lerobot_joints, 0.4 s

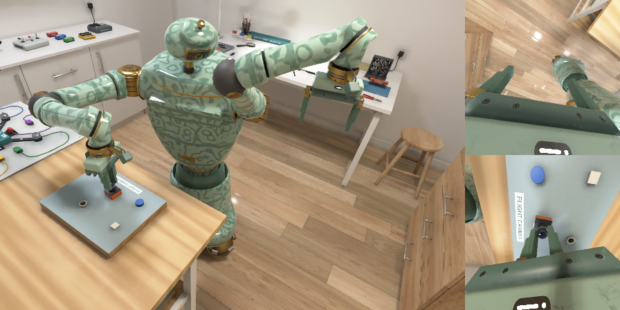R joints 108 29 -77 103 -134 128 115, 523 -102 77, 1 1 -100, 100 7 1, 21. L joints 145 -12 65 97 -13 147 18, 337 460 328, 0 0 -100, 0 -100 0, 110. Torso joints 157. Base. Camera 1012 351 694, -76 -14 -63, -26 96 9
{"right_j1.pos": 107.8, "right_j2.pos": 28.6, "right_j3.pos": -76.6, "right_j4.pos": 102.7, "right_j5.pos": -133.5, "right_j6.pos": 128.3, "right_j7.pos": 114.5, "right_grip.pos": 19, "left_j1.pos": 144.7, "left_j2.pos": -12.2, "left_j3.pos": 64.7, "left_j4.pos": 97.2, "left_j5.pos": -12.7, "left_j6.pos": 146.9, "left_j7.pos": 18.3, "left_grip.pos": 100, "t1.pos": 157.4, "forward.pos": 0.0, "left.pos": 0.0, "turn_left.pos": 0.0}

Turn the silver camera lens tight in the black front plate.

{"right_j1.pos": 103.8, "right_j2.pos": 27.7, "right_j3.pos": -71.7, "right_j4.pos": 102.9, "right_j5.pos": -140.7, "right_j6.pos": 135.0, "right_j7.pos": 148.7, "right_grip.pos": 13, "left_j1.pos": 144.7, "left_j2.pos": -12.2, "left_j3.pos": 64.8, "left_j4.pos": 97.2, "left_j5.pos": -12.8, "left_j6.pos": 147.0, "left_j7.pos": 18.3, "left_grip.pos": 100, "t1.pos": 157.2, "forward.pos": 0.1, "left.pos": 0.1, "turn_left.pos": 0.0}
